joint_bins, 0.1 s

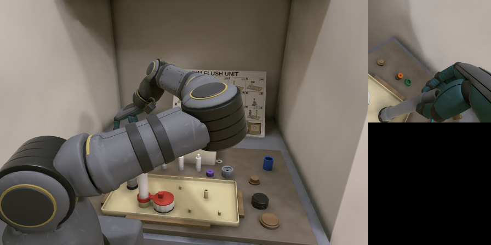R joints 75 74 92 108 -44 66 -59, 434 13 192, 0 -1 -100, 9 100 -1, 15, tips 12 26 104, 18 53 105, 4 54 105. Torso joints 574. Base. Camera -222 -237 541, 91 12 -40, 13 -99 0

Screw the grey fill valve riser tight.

138 96 127 146 123 94 178 2 128 128 128 128 128 128 128 128 128 128 128 128 128
